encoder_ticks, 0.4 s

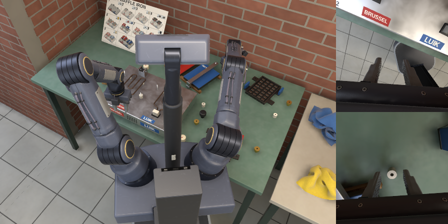R joints 13 73 -17 34 -3 67 49, 654 -384 849, 0 0 -100, -91 -41 0, 44. L joints -14 20 -11 121 -24 43 5, 372 203 987, 0 0 -100, -31 -95 0, 42. Torso joints 580. Base. Camera -532 51 2096, 61 -5 -79, -9 -100 -1
2195,2884,1849,2437,2016,2808,2609,44,1883,2274,1920,3430,1771,2536,2100,42,580,0,0,2048

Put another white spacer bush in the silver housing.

2202,2903,1850,2427,2017,2797,2608,44,1883,2274,1920,3430,1771,2536,2100,42,580,0,0,2048
